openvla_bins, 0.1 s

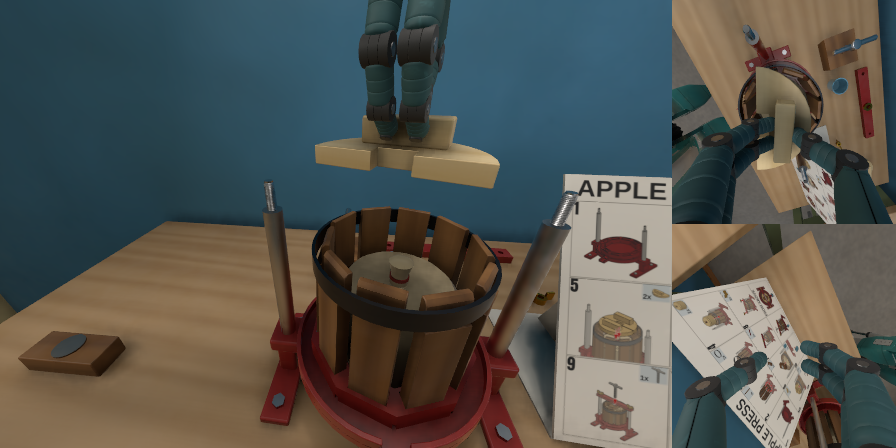R 514 -14 87, 2 87 50, -55 43 -72, 36, tips 0 -27 145, 12 26 146, -12 26 146. L 57 -85 189, 2 87 50, 49 -44 75, 13, tips 0 15 145, 12 -15 146, -12 -16 146. Base. Head 0 28. Camera 345, 0 -88 -47

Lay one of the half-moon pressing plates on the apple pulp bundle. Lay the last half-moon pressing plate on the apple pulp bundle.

128 128 128 128 128 128 73 128 128 128 128 128 128 128 128 128 128 128 128 128 128 128 0 128 128 128 128 128 128 128 128 128 128 115 135 128 128
